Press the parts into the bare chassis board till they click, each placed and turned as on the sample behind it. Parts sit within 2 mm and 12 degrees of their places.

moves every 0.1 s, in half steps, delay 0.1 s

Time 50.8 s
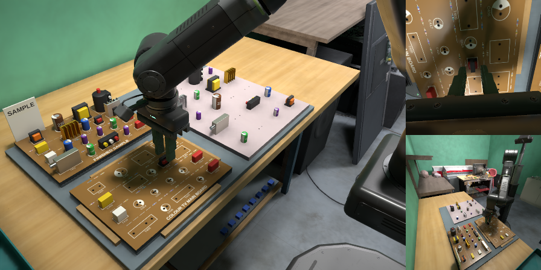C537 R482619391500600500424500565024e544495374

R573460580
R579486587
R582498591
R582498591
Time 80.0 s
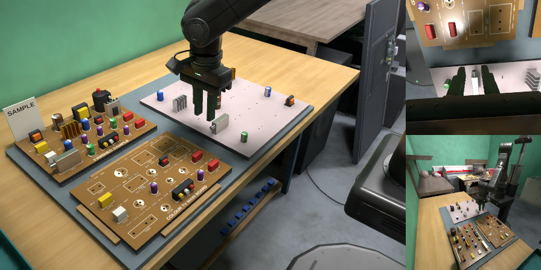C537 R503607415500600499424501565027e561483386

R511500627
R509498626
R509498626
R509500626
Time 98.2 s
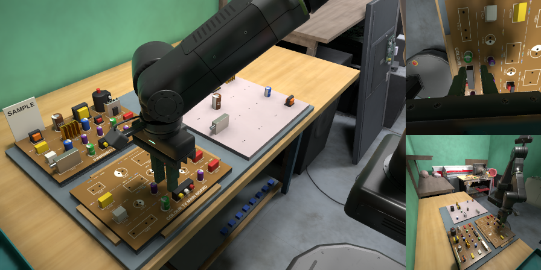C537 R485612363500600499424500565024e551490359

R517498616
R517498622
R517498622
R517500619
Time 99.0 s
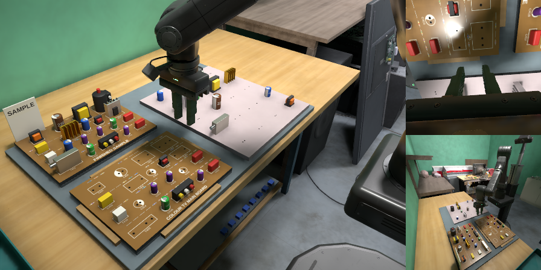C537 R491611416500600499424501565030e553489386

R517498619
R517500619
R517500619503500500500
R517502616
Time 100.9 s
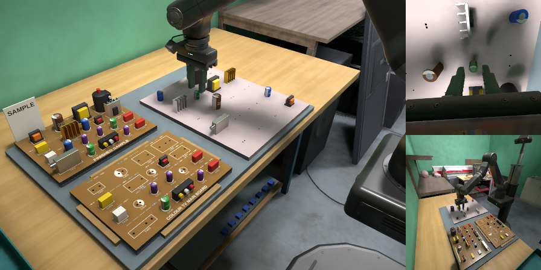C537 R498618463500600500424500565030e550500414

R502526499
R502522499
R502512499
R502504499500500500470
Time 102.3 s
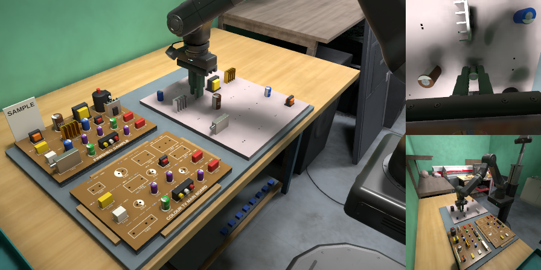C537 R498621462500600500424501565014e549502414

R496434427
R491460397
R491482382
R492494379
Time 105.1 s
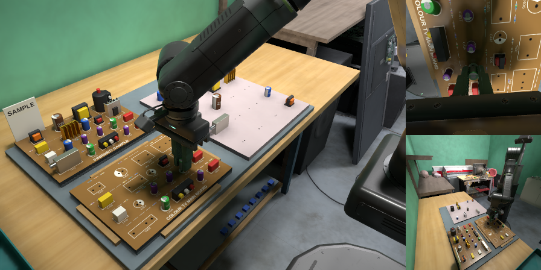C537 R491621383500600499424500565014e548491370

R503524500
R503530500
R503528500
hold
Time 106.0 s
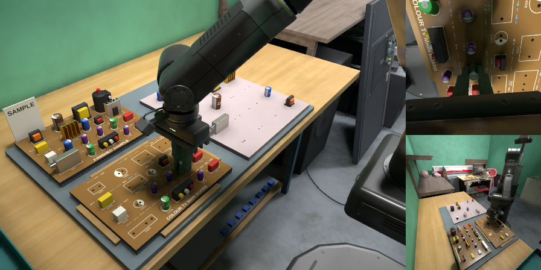C537 R491623383500600500424500565014e547492370

hold
hold
R503496500500500500510
hold
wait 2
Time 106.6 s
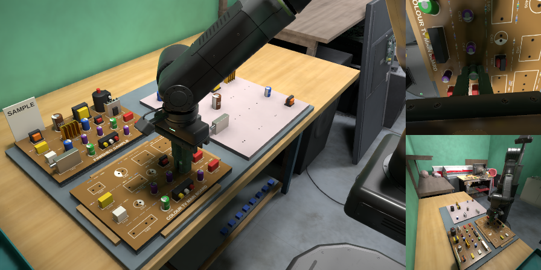C537 R491623383500600500424501565014e548492370

hold
R503496500
R503484500
R507468505
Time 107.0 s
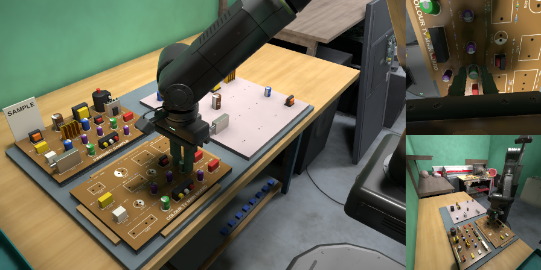C537 R491622383500600500424501565024e548492370

R525454523
R547450546500500500509
R571468568
R588490583
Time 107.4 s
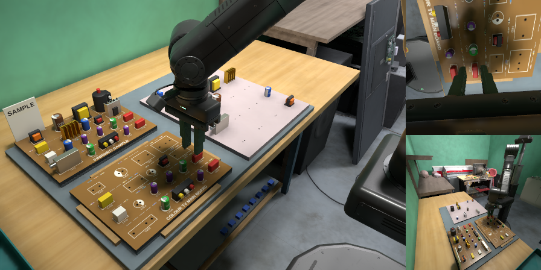C537 R498613390500600499424500565024e556485373

R593498589
R593498589
R593498591
R593500591
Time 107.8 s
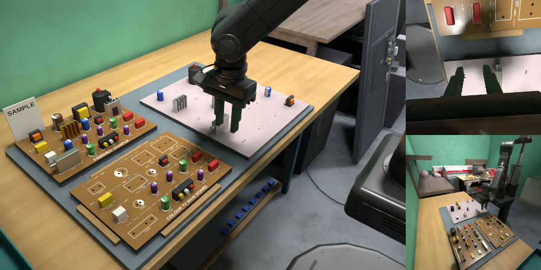C537 R519612410500600499424501565033e566480383

R595500590
R595500590
R595498590
R593500591
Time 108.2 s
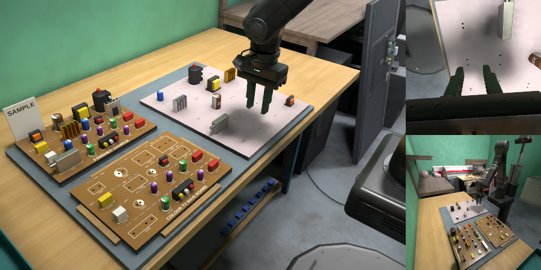C537 R539612430500600499424501565033e574477393

R592500590
R591500588
R579504577
R562512560
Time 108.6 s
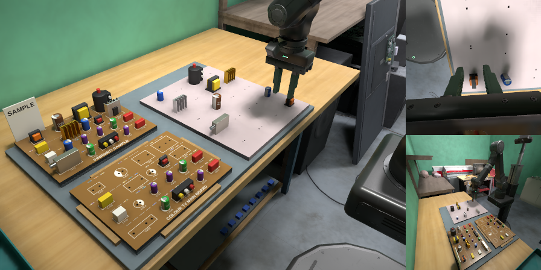C537 R560613449500600499424500565033e583476404

R535520536
R512524514
R501516502
hold
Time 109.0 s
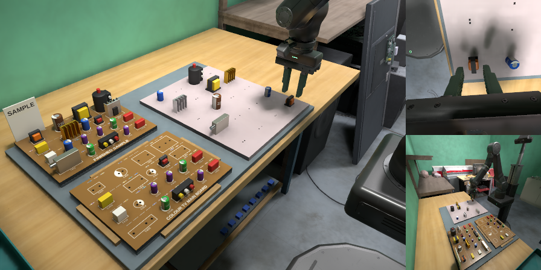C537 R566617456500600499424501565033e584478412

hold
R500498500
hold
hold
R500500497
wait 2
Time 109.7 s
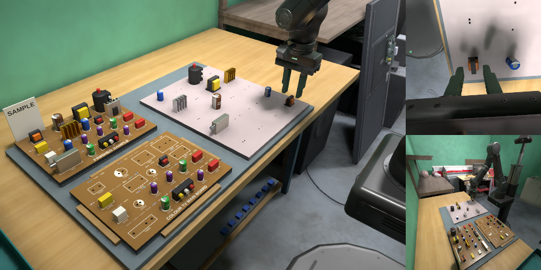C537 R566617456500600500424501565033e583479413

hold
R499512498
R499524498
R500526497
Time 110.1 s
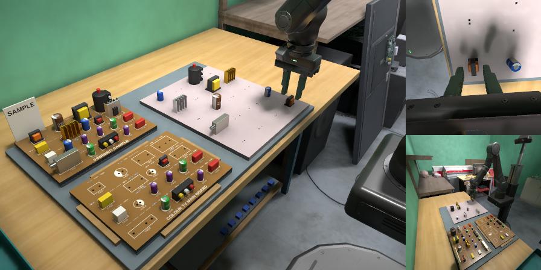C537 R566619456500600500424500565033e582479413

R502522499
R502516499
R502508499501500502467
hold
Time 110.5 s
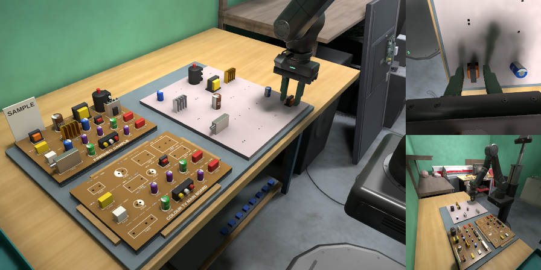C537 R566624456500600500424500565033e579482417

R502498499500500500500
hold
hold
hold
R500496497
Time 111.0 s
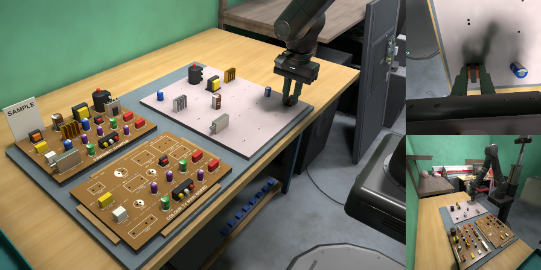C537 R566624456500600500424500565018e579482417

R500482497
R499464496
R483440486
R460426468
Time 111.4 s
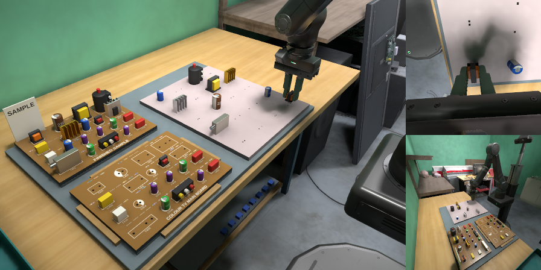C537 R565618455500600500424500565018e582480414

R432446448
R408476431
R396494423
R394500422
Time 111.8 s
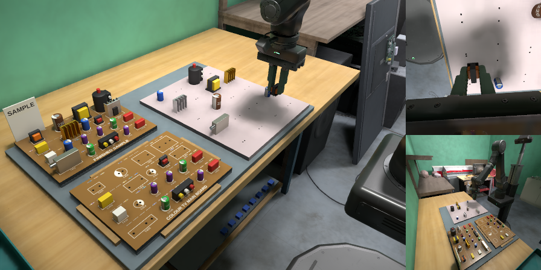C537 R548609443500600500424500565018e582475401

R394500422
R394500422
R396502420
R396502423
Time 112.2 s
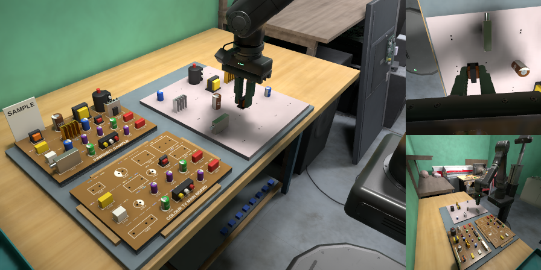C537 R525609426501600500424500565018e572477392

R396500423
R394500422
R394500422
R396500423
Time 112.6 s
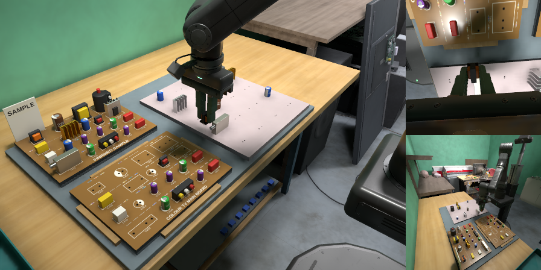C537 R501609409501600500424500565018e561482384

R396500423
R396500423
R397500422
R398500423
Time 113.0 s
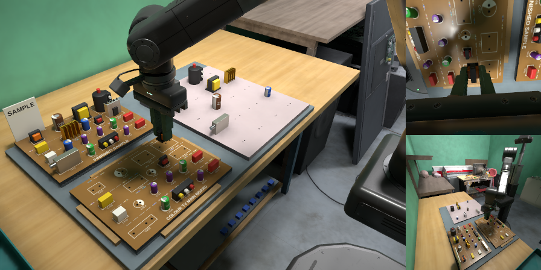C537 R477609391501600500424501565018e549491375

R397502425
R400508425
R413530435
R432552450
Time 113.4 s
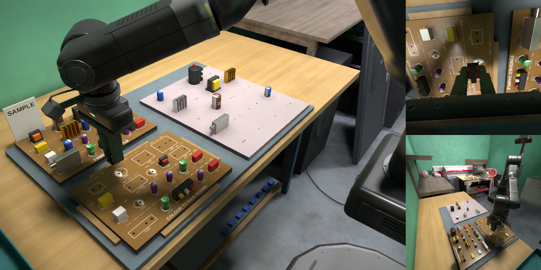C537 R454611375501600500424501565018e536504367

R461548473
R487532490
R502514499
hold
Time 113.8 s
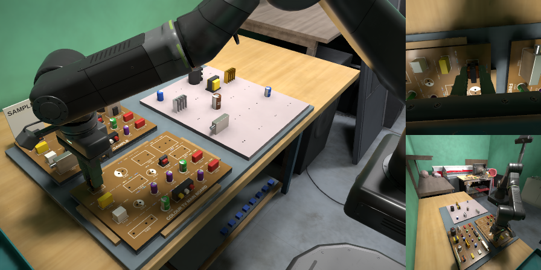C537 R447620369500600500424500565018e528516363

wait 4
R504496502
hold
hold
hold
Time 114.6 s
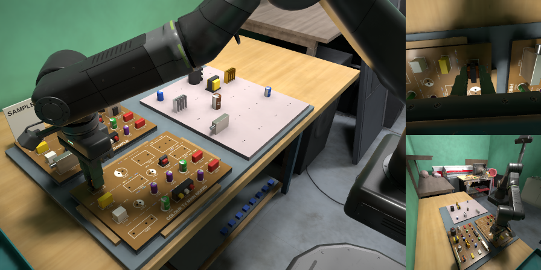C537 R447620369500600500424500565018e528516363

R502502499
R502506499
R504506502
R505504503
R504506502
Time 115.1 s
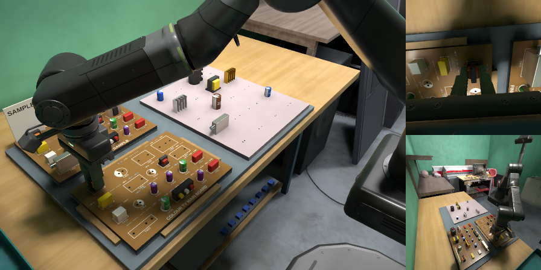C537 R447621369500600500424500565018e527517363

R503512500
R503520500
R503530500
R503530500
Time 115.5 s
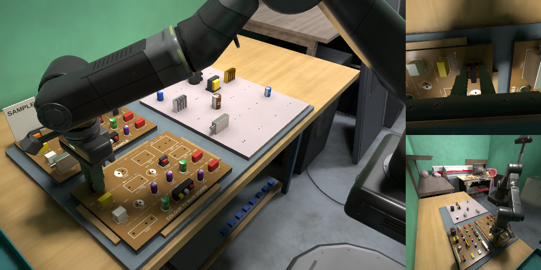C537 R447623369500600500424500565018e527517363

R504530502500502500500
hold
hold
R504518502
R504506502
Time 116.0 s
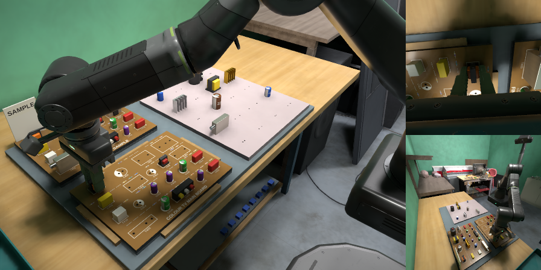C537 R447623369500600500424500565018e526518363

R504500502
R504496502
R504494502
hold
hold
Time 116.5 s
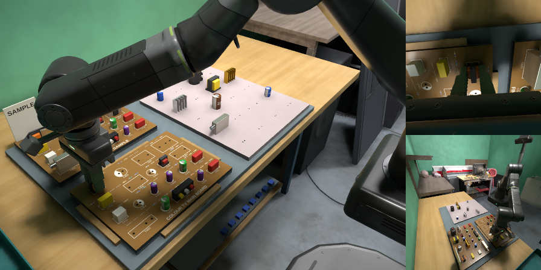C537 R447623369500600500424500565018e527517363

R503496500500502500510
R503496500500502500509
hold
hold
R501500502500500500500
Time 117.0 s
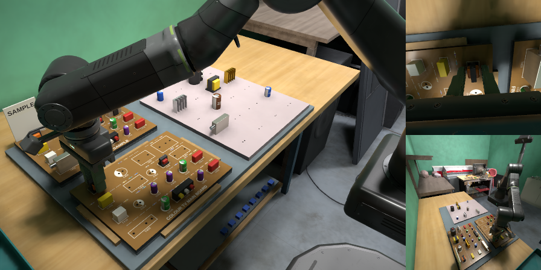C537 R447622369500600500424500565027e527517363

R501498502
R503484500
R504468505
R509458523
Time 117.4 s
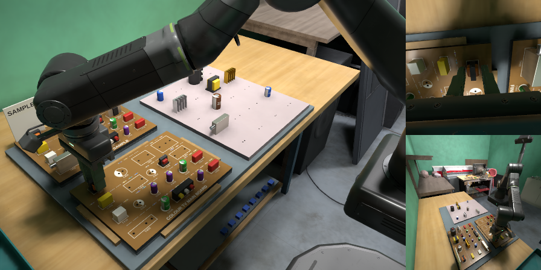C537 R447621369500600500424500565027e527517363

R516454550500500500504
R524468581
R528488605
R532498615
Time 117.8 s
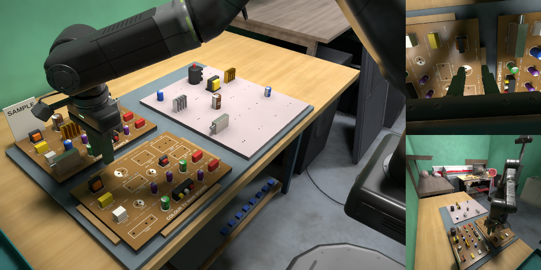C537 R451613383500600500424500565027e531510369

R532498615
R532498615
R533498616
R533498616
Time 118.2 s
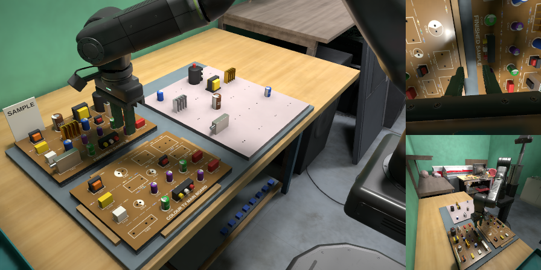C537 R457613409500600500424500565031e533508382

R532498615
R532498615
R532498615
R532498615
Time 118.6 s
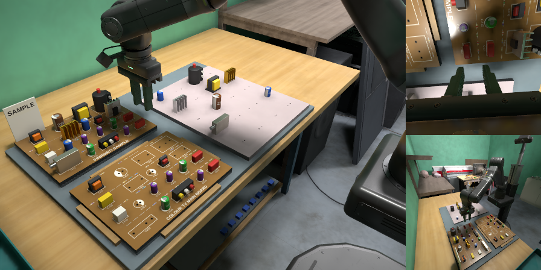C537 R464613435500600500424500565031e535508396

R531500610
R526502593
R520506570
R513514537
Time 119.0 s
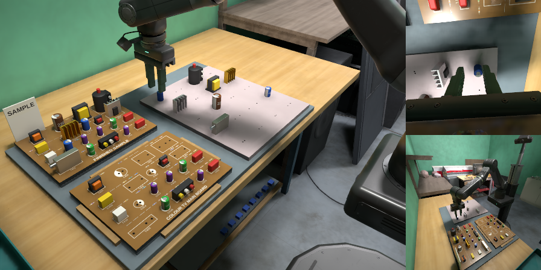C537 R470614457500600500424500565031e537512409

R505518512
R503510500
hold
hold
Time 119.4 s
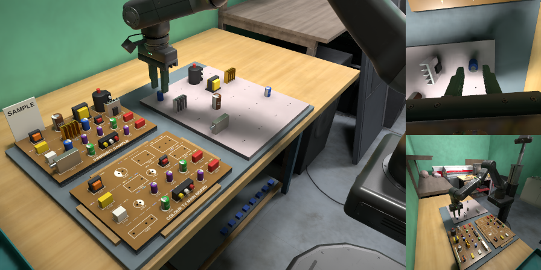C537 R471617460500600500424500565031e537514412

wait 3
R500500500
hold
hold
R502498499
